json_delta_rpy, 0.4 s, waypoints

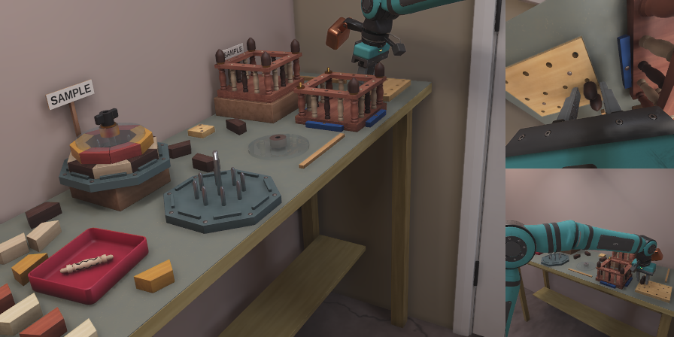R 834 -165 894, 24 4 -97, -17 98 0, 38. Camera -127 950 1324, 73 -55 -41, -63 -77 -9

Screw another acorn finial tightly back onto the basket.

{"arm": {"position": {"x": 0.1, "y": -0.1, "z": 0.5}, "rotation": {"roll": 0.0, "pitch": 0.1, "yaw": 0.5}, "grip": 0.00}}
